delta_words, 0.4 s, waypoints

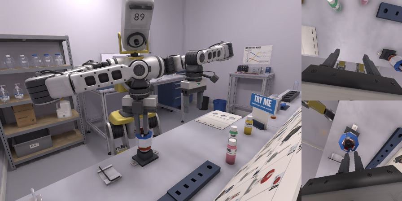R -41 255 510, 0 100 0, 98 0 -18, 15. L 173 233 658, 0 100 0, -81 0 -59, 72. Base. Camera 394, -1 28 96, 100 4 0

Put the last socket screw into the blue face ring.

R right 11 up 6 near 52 cw 22 open 9 L right 0 B500500500
